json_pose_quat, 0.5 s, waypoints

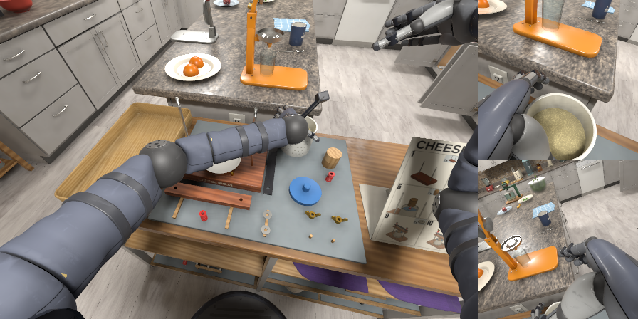R 587 -272 439, 44 69 -58, 84 -53 0, 96, tips 15 -12 123, 21 106 124, 4 106 125, -13 107 122, -28 104 102. L 673 -191 127, 35 -61 -71, -87 -50 0, 96, tips 15 36 107, 21 -129 108, 4 -129 109, -13 -130 105, -31 -125 84. Base. Head 2 51. Camera 127 2 598, 63 2 -77, 4 -100 0
{"right": {"position": [0.587, -0.272, 0.439], "rotation": [0.221, -0.777, -0.428, -0.404], "gripper": 0.096, "thumb": [0.015, -0.012, 0.123], "index": [0.021, 0.106, 0.124], "middle": [0.004, 0.106, 0.125], "ring": [-0.013, 0.107, 0.122], "little": [-0.028, 0.104, 0.102]}, "left": {"position": [0.673, -0.191, 0.127], "rotation": [0.193, 0.800, -0.462, 0.330], "gripper": 0.096, "thumb": [0.015, 0.036, 0.107], "index": [0.021, -0.129, 0.108], "middle": [0.004, -0.129, 0.109], "ring": [-0.013, -0.130, 0.105], "little": [-0.031, -0.125, 0.084]}, "base": [0.000, 0.000, 0.000], "head": [0.038, 0.884]}

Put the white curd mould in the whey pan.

{"left": {"position": [0.680, -0.203, 0.113], "rotation": [0.192, 0.801, -0.461, 0.330], "thumb": [0.015, 0.035, 0.107], "middle": [0.004, -0.130, 0.109]}, "head": [0.039, 0.883]}
